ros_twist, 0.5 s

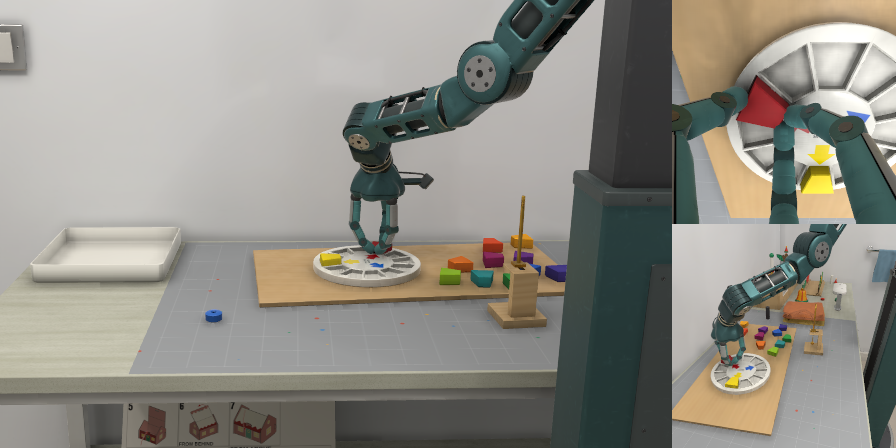R 442 304 41, 0 0 -100, -91 41 0, 24, tips 0 -42 153, 8 5 153, -8 5 153. Base. Camera -1004 432 497, 96 -4 -28, -3 -100 1

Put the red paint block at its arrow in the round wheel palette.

twist: {linear: {x: 0.000, y: 0.000, z: 0.000}, angular: {x: 0.00, y: 0.00, z: 0.00}}
gripper: {position: 0.039}
thumb: {thumb_x: 0.000, thumb_y: -0.058, thumb_z: 0.008}
index: {index_x: 0.020, index_y: 0.012, index_z: 0.006}
middle: {middle_x: -0.018, middle_y: 0.010, middle_z: 0.004}
cmd_vel: {linear: {x: 0.000, y: 0.000}, angular: {z: 0.000}}
